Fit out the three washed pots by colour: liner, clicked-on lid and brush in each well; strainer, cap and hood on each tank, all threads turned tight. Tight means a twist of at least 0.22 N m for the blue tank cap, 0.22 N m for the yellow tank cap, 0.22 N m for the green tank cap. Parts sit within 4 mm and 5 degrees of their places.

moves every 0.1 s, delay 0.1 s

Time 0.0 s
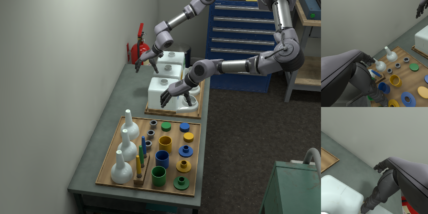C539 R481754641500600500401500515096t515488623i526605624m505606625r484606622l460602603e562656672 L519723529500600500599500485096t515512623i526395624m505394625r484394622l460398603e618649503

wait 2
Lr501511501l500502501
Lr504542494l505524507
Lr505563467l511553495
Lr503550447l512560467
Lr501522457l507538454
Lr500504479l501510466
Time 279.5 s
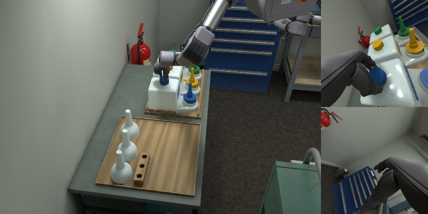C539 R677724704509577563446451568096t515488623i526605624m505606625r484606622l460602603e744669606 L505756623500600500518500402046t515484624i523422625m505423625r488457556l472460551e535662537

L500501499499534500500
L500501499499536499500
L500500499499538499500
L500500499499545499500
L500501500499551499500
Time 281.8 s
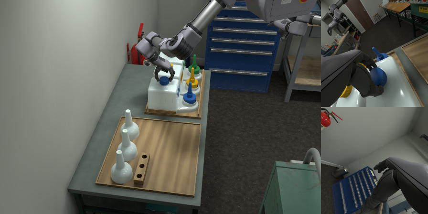C539 R677724704510577563446451568096t515488623i526605624m505606625r484606622l460602603e744669606 L505756623500600500400500492055t515489624i524418626m505419626r488457556l472460551e524675566

Lr500501506l500501505
Lr500501505l500501504
Lr500501504l500501504
L500500500500498500500
L500500500500496500500
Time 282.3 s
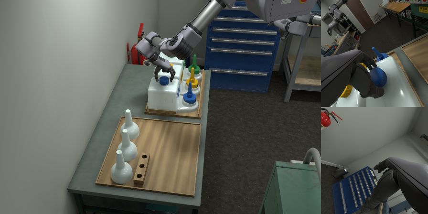C539 R677724704510577563446451568096t515488623i526605624m505606625r484606622l460602603e744669606 L505756623500600500400500492062t515492624i524415626m505415626r489459565l473462558e524675566

L500500499500493500500r500500501
L500500500500490500500
L500500500500484500500
L500501500500475500500
L500501499500463500500
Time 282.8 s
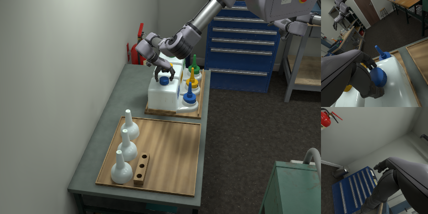C539 R677724704510577563446451568096t515488623i526605624m505606625r484606622l460602603e744669606 L505756623500600499403500477062t515492624i524415626m505415626r489460566l473463560e523672563

L500500500501454500500
L500500499501448500500
L500500499501447500500
L500500500501454500500
L501500501501460501500
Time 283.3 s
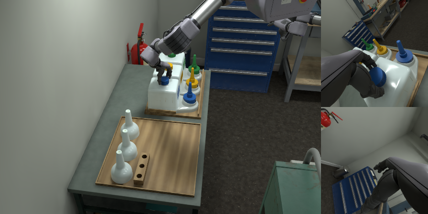C539 R677724704509577563446451568096t515488623i526605624m505606625r484606622l460602603e744668606 L505756622500600499448499415062t515492624i524415626m505415626r489460566l473463560e519656548

L501500501501464501500
L502500500501465500500
L501500501501466500500
L501500501501465501500
L501501501500462501500
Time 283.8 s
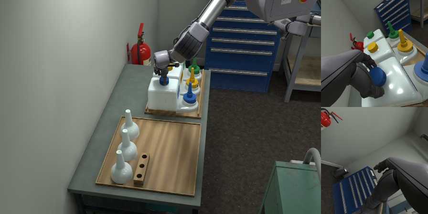C539 R677724704510577563446451568096t515488623i526605624m505606625r484606622l460602603e744669606 L505756622501600500510499400062t515492624i524415626m505415626r489460566l473463560e532660538

L501501500500459501500
L500501501500456501500
L499500501500451502500
L499500501500448501500
L500500501500446501500
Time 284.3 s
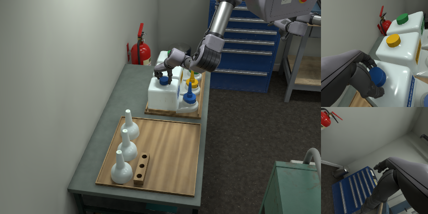C539 R677724703510577563446451568096t515488623i526605624m505606625r484606622l460602603e744669605 L506756623501600500574499433062t515492624i524415626m505415626r489460566l473463560e552674538

L500500501499446501500
L500501500499446501500
L500500501499450501500
L500500500499459501500
L501500501499471500500
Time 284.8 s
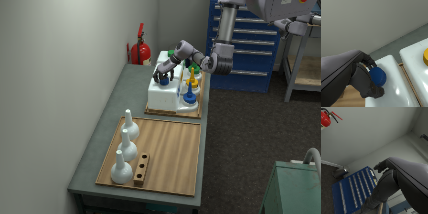C539 R677724704510577563446451568096t515488623i526605624m505606625r484606622l460602603e744669605 L505757623500600501598500518062t515492624i524415626m505415626r489460566l473463560e568691556

L500500499499485500500
L500500500
hold
hold
Lt500496500i500502500m500503500
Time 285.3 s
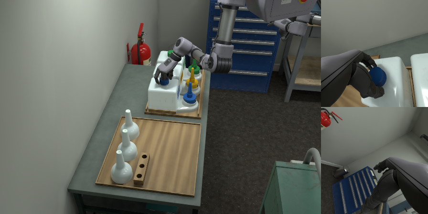C539 R677724704510577563446451568096t515488623i526605624m505606625r484606622l460602603e744669606 L506757623500600500590500544062t515492624i524415626m505415626r489460566l473463560e569694563

Lt500494500i500505500m500505500
Lm500505500
Lt500495500i500505500m500506500
Lt500496500i500505500m500506500
Lt500496501i500505500m500502500
Lt500497500i500502500m500503499
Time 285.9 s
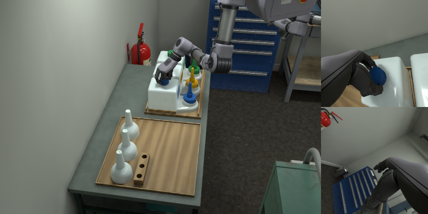C539 R677724704510577563446451568096t515488623i526605624m505606625r484606622l460602603e744669606 L505757623500600500590500544048t515485624i523422626m505422626r489460566l473463560e569694563

Lt501481497i499509499m500510497r500500498l500500498
Lt503466490i499517496m500517494r500500497
Lt504460487i498521495m500521493l500500497
L500500500500504500500r500500497
L500499500500514500500t504460486i498522495m500522493r500500497l500500498
L500500500500528500500l500500498
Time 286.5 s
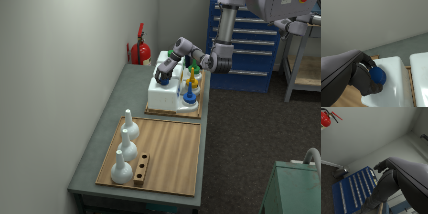C539 R677724704510577563446451568096t515488623i526605624m505606625r484606622l460602603e744669606 L506757623500600500592500540044t515482624i523423625m505423625r489460562l473463556e569694563

L500500500500541500500r500500497l500500498
L500500499500551500500
L500500499500554500500r500499497l500499498
L500500499500555500500
L500500500501555500500
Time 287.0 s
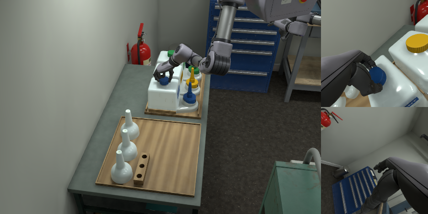C539 R677724704509577563446451568096t515488623i526605624m505606625r484606622l460602603e744668606 L506757623500600499593500464044t514482624i523423625m505423625r488459558l473462553e563684545

L500500500501554499500r500499498l500499498
L500500500501549499500
L500500500501543500500
L500500500501540500500
L500500499500537500500
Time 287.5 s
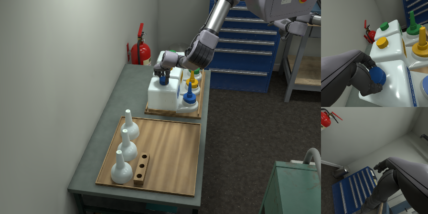C539 R677724704509577563446451568096t515488623i526605624m505606625r484606622l460602603e744669606 L505757623500600500533500406044t514482624i523423625m505423625r488458556l472461551e543667536

L500500499499535500500
L500500499499535500500
L500500499499536499500
L500500500500536499500
L501500500500540499500
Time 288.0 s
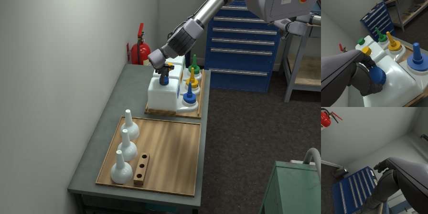C539 R677724704510577563446451568096t515488623i526605624m505606625r484606622l460602603e744669606 L505757623499600500471500404044t514482624i523423625m505423625r488458556l472461551e523656543

L501500500500547499500
L501500501499553499500
L501500500499555499500
L500500500499551500500
L500500499499541500500
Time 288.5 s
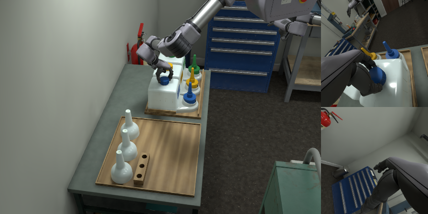C539 R677724704510577563446451568096t515488623i526605624m505606625r484606622l460602603e744669605 L505757623500600500408500460044t514482624i523423625m505423625r488458556l472461551e521667557

L500500500499528500500
L500500499499513500500
hold
hold
Lt506460485r500499500l500499500
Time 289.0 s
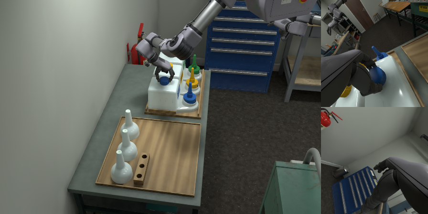C539 R677724704510577563446451568096t515488623i526605624m505606625r484606622l460602603e744669606 L505757623500600500400500492044t514482624i523423625m505423625r488458556l472461551e525675567

hold
hold
hold
L501500500
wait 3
L500499500t503476495i499512498m500512497
L500498500t500498500i500501500m500501500
L500498500500498500500t500501500i500499500m500499500
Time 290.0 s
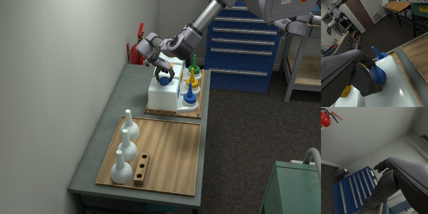C539 R677724704510577563446451568096t515488623i526605624m505606625r484606622l460602603e744669606 L505757623500600500400500492045t515483624i523423625m505423625r488457556l472460551e525675567

L500499500500496500500
L500499499500493500500t500500499i500499500m500499500
L500499500500490500500i500499500
L500500500500483500500t501503500i500496500m500496500
L500500500500476500500t501508500i501493500m500493500r500502504l500501504
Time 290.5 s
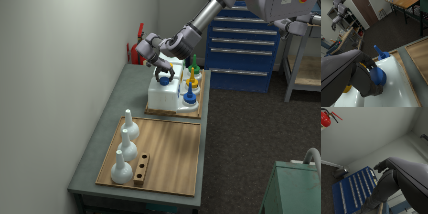C539 R677724704510577563446451568096t515488623i526605624m505606625r484606622l460602603e744669606 L505757623500600500402500480050t515485624i523420625m505421626r488457556l472460551e524673564

L500501499500463500500t501509500i501493500m500493500r500503506l501502505
L500500500501453500500t500504500i500496500m500496500r500503507l501502506
L500500499501447500500i500499500m500500499r500501506l500501504
L500500499501447500500t499498501i500502500m500501500r500500504l500500503
L500501500501454500500m500501500l500500502
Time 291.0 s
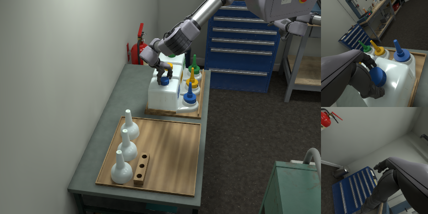C539 R677724703509577563446451568096t515488623i526605624m505606625r484606622l460602603e744668606 L505757622500600499441499419064t515493624i524413625m505414625r489460564l473462558e520660551

L501501500501459500500t500499500r500500501
L501500500501463501500r500500501
L501500501501466501500
L501500501501466501500
L501500501501465501500
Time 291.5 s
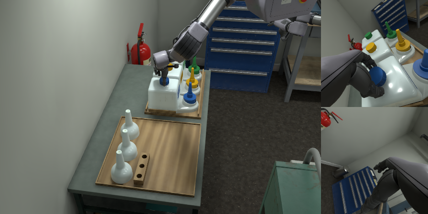C539 R677724704510577563446451568096t515488623i526605624m505606625r484606622l460602603e744669606 L505757622501600500506499400061t515491624i524415625m505415625r489460566l473462559e529659540

L501500500500462501500
L500501501500460501500
L500501501500456501500
L500501501500451501500
L500500501500448501500
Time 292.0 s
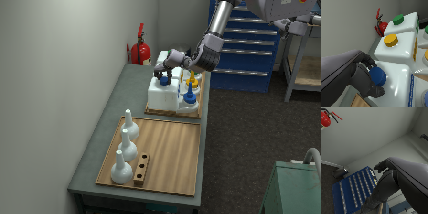C539 R677724704510577563446451568096t515488623i526605624m505606625r484606622l460602603e744669606 L506757622501600500569499428061t515491624i524415625m505415625r489460566l473462559e549672537

L499500501500446501500
L500500501499446501500
L500500500499446501500
L501500501499450501500
L500500500499459501500
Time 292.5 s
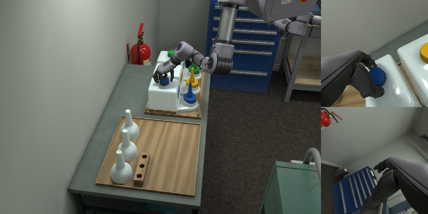C539 R677724704510577563446451568096t515488623i526605624m505606625r484606622l460602603e744669605 L506757623500600501599499512061t515491624i524415625m505415625r489460566l473462559e567688552

L500500500499472500500
L500500500498486500500
hold
L500500500499500500500
hold
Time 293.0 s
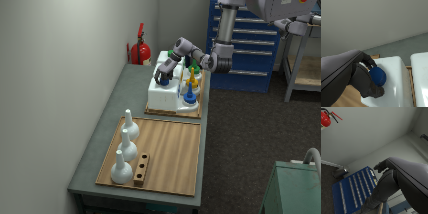C539 R677724704510577563446451568096t515488623i526605624m505606625r484606622l460602603e744669606 L506757623500600500590500544061t515491624i524415625m505415625r489460566l473462559e569694564

Lt500496500i500503500m500503500
Lt500495500i500505500m500505500
Lt500495500m500505500
Lt500495500i500505500m500505500
Lt500496500i500505500m500505500
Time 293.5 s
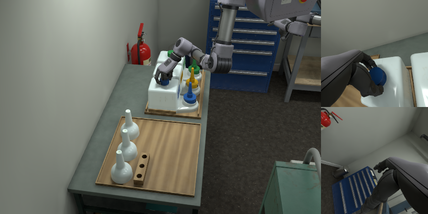C539 R677724704510577563446451568096t515488623i526605624m505606625r484606622l460602603e744669606 L506757623500600500590500544052t515487624i524420625m505420625r489460566l473462559e569694564

Lt500496500i500505500m500505500
Lt500496500i500502500m500502500
Lt501480496i499509498m500509497r500500498l500500498
Lt503465490i499517496m500516494r500500497
Lt504459487i498520495m500519493l500500497
L500500500500505500500m500519494r500500497
L500500500500516500500t504460486i498522495m500521493r500500497l500500498
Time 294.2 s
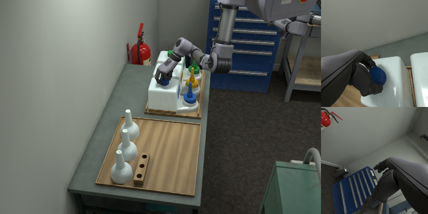C539 R677724704510577563446451568096t515488623i526605624m505606625r484606622l460602603e744669606 L506757623500600500590500544045t515483624i523423625m505423625r489460563l473462557e569694564

L500500500500529500500l500500498
L499500499500542500500t504460486r500500497l500500498
L499500499501552500500
L500500499501555500500r500499497l500499498
L500500499500555500500
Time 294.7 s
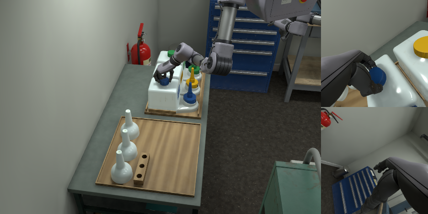C539 R677724704509577563446451568096t515488623i526605624m505606625r484606622l460602603e744669606 L506757623500600500598500479044t515483624i523424625m505424625r489460559l473462554e566687549

L500500500500555500500
L500500499501553500500r500499499l500499498
L500500499501547499500
L499500499500543499500
L499500500500540500500r500499499l500499499
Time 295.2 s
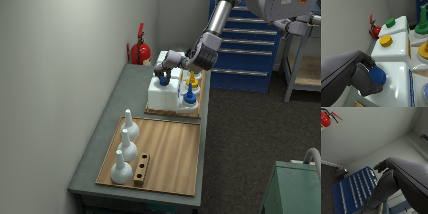C539 R677724704509577563446451568096t515488623i526605624m505606625r484606622l460602603e744669606 L506758623500600500544500410044t515483624i523424625m505423625r488458557l472461551e547670537

L499500500500536500500
L499500499500535499500
L499501499500535499500
L499501500499537500500
L500500500499538500500
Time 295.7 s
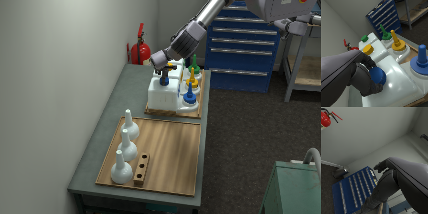C539 R677724704510577563446451568096t515488623i526605624m505606625r484606622l460602603e744669606 L506758622500600500482500402044t515483624i523424625m505423625r488457556l472460551e527658541

L500500500500543499500
L499500500500549498500
L500500500499553499500
L500500500499556499500
L500500500499548499500
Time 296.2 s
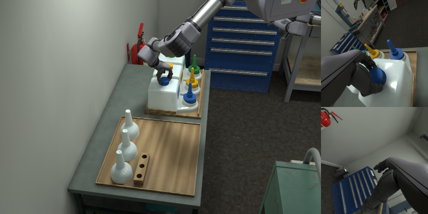C539 R677724704510577563446451568096t515488623i526605624m505606625r484606622l460602603e744669605 L505758622499600500416500446044t515483624i523424625m505423625r488457556l472460551e521664554

L500500501499539499500
L500500500499525500500
L500499500499511500500
hold
hold
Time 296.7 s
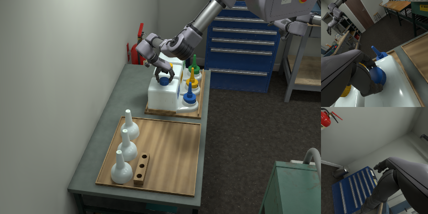C539 R677724704510577563446451568096t515488623i526605624m505606625r484606622l460602603e744669606 L505758623500600500400500492044t515483624i523424625m505423625r488457556l472460551e525675567

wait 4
L500499501
hold
hold
hold
Lt502470492i499515497m500515496
L500498500t501491499i500504499m500504499
L500498500500499500500t500501500i500499500m500499500
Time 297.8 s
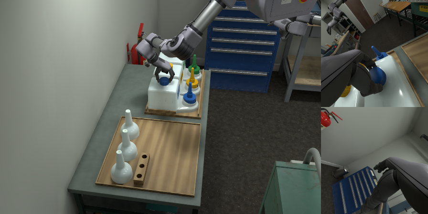C539 R677724704510577563446451568096t515488623i526605624m505606625r484606622l460602603e744669606 L505758623500600500400500491045t515483624i523424625m505423625r488457556l472460551e525676567

L500498500500496500500
L500499500500493500500
L500499499500490500500t500500499i500499500m500499500
L500500499500483500500t500502500i500497500m500497500
L499500500500475500500t501507500i501493500m500493500r500501503l500501503
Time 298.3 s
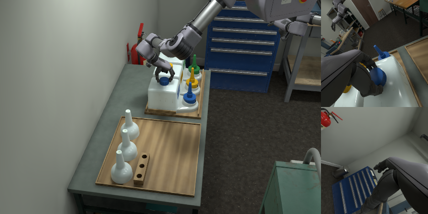C539 R677724704510577563446451568096t515488623i526605624m505606625r484606622l460602603e744669606 L505757623500600500402500480050t515486624i523421625m505421625r488457556l472460551e524674565

L500501500500463500500t501508500i501492500m500492500r500501505l500501504
L500501500501453500500t500504500i500495500m500495500r500501505l500501504
L500500499501448500500i500499500m500499500r500501506l500501505
L500500499501448500500i500501500m500502500r500501505
L501500500501454500500t500499500r500501504l500501504
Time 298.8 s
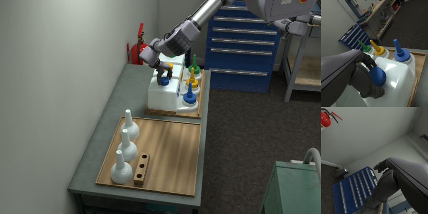C539 R677724703509577563446451568096t515488623i526605624m505606625r484606622l460602603e744669606 L505757623500600499441499420064t515492624i524414625m505414625r489459563l473461557e520661551

L501501499501459500500i500501500
L501500500501464500500
L501500500501465501500
L501500501501466501500
L502500501501464501500
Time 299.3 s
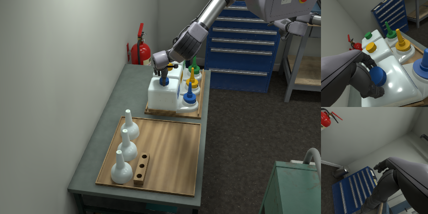C539 R677724704510577563446451568096t515488623i526605624m505606625r484606622l460602603e744669606 L505757622501600500506500400062t515492624i524415625m505415625r489460566l473462559e529659540

L501501501500463501500
L500501501500459501500
L500501501500456501500
L500501500500451501500
L500501501500448501500
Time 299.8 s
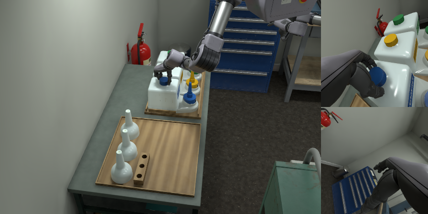C539 R677724704510577563446451568096t515488623i526605624m505606625r484606622l460602603e744669606 L506758623501600500569499428062t515492624i524415625m505415625r489460566l473462559e549672537

L499500501500446501500
L500500501499446501500
L500500500499446501500
L501500501499450501500
L500500500498460500500
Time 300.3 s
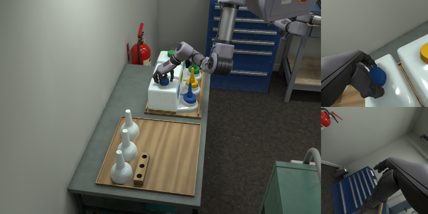C539 R677724704510577563446451568096t515488623i526605624m505606625r484606622l460602603e744669605 L506758623500600502599500513062t515492624i524415625m505415625r489460566l473462559e567689552

L500500500498474500500
L500500500499487500500
hold
hold
hold
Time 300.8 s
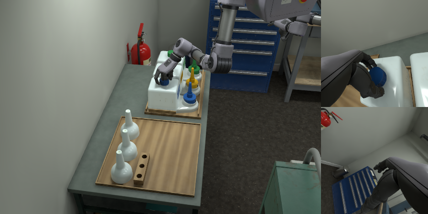C539 R677724704510577563446451568096t515488623i526605624m505606625r484606622l460602603e744669606 L505758623500600501590500544062t515492624i524415625m505415625r489460566l473462559e569694564

Lt500496500i500503500m500503500
Lt500494500i500505500m500505500
Li500505500m500505500
Lt500495500i500505500m500505500
Lt500496500i500505500m500505500
Lt500501500i500505500m500505500
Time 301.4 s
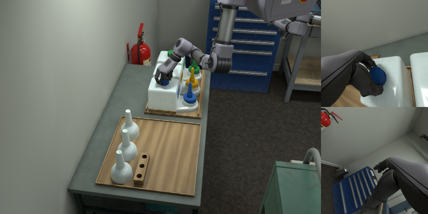C539 R677724704510577563446451568096t515488623i526605624m505606625r484606622l460602603e744669606 L505758623500600500590500544050t515486624i523421625m505421625r489460566l473462559e569694564

Lt500496500i500502500m500502499
Lt501479496i499509498m500509497r500500498l500500498
Lt503463491i499516497m500516495r500500497
Lt504459487i498520496m500519494l500500497
L500500500500505500500t504459486i498522495m500521493r500500497
L500500499500515500500r500500497l500500498
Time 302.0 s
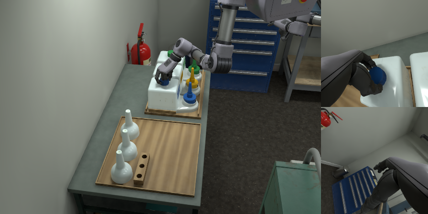C539 R677724704510577563446451568096t515488623i526605624m505606625r484606622l460602603e744669606 L506758623500600501590500544045t514483624i523423625m505423625r489460563l473462557e569694564

L499501499500527500500l500500498
L499501499500540500500t505460486r500500497l500500498
L500502499500549500500
L500502500500551500500r500499497l500499498
L500502500500552500500
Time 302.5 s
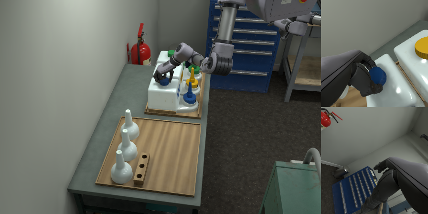C539 R677724704509577563446451568096t515488623i526605624m505606625r484606622l460602603e744669606 L506758623500600500599500483044t514483624i523423625m505424625r489460559l473462554e566687550

L500503499501552500500
L500503499501550500500t505459486r500499499l500499498
L500503499501546499500
L500503499500544499500
L501503500500537500500
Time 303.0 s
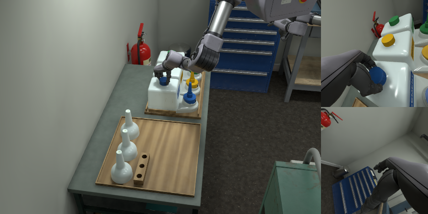C539 R677724703509577563446451568096t515488623i526605624m505606625r484606622l460602603e744669606 L505758623500600500551500414044t514483624i523423625m505424625r488458556l472460551e549672537

L501503500500530500500
L501503499500523499500
L501503499500519499500
L501503499500518500500
L501503499500517500500
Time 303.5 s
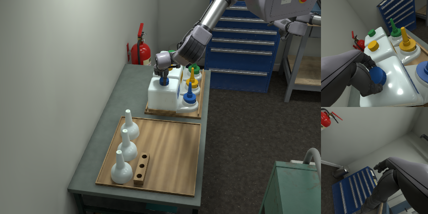C539 R677724704509577563446451568096t515488623i526605624m505606625r484606622l460602603e744669606 L505758623500600500506500400044t514483624i523423625m505424625r488458556l472460551e534663539

L501503499500517499500
L501503499500517499500
L501503499499517499500
L501503499499518500500
L501503499500518499500
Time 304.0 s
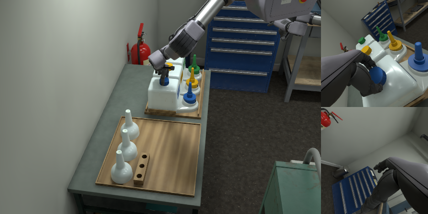C539 R677724704510577563446451568096t515488623i526605624m505606625r484606622l460602603e744669606 L505758623500600500477500403044t515483624i523423625m505424625r488458556l472460551e525658543

L501503499500518499500
L502503499500518499500
L502503499500517499500
L501501499500496500500
Lt499459486i498523495m500518495r500499499l500499500
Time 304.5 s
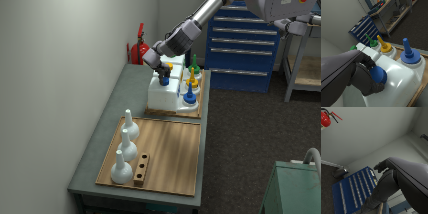C539 R677724704510577563446451568096t515488623i526605624m505606625r484606622l460602603e744669606 L505758623500600500451500413044t520483624i523423625m505426625r488458556l472460551e521659548

hold
hold
hold
L501501500500503500500
L502501499500506500500
L502501499500508500500
